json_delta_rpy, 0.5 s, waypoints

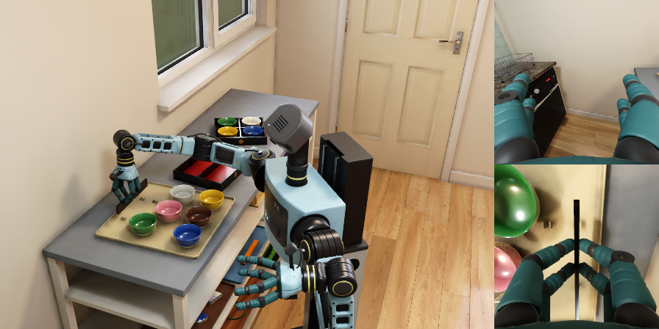R 534 -418 899, 8 12 -99, 80 -60 0, 0, tips 19 -8 130, 19 9 131, -19 9 131, -19 -8 130. L 342 379 1131, 94 -32 -7, -33 -93 -14, 112, tips 19 66 131, 19 -66 131, -19 -66 131, -19 66 131. Base. Camera 603 1221 1928, -27 -83 -49, -95 31 0

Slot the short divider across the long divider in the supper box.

{"right": {"position": {"x": -122.7, "y": -87.9, "z": 30.9}, "rotation": {"roll": -1.0, "pitch": 0.7, "yaw": -34.0}, "thumb": {"thumb_x": 0.0, "thumb_y": 11.8, "thumb_z": -5.5}, "index": {"index_x": 0.0, "index_y": -18.1, "index_z": -9.4}, "middle": {"middle_x": 0.0, "middle_y": -18.1, "middle_z": -9.5}, "ring": {"ring_x": 0.0, "ring_y": 17.4, "ring_z": -8.9}}, "left": {"position": {"x": -0.4, "y": -0.5, "z": 0.2}, "rotation": {"roll": 0.0, "pitch": -0.1, "yaw": 0.0}}, "base": {"forward": -0.1, "left": -0.1, "turn_left": 0.0}}
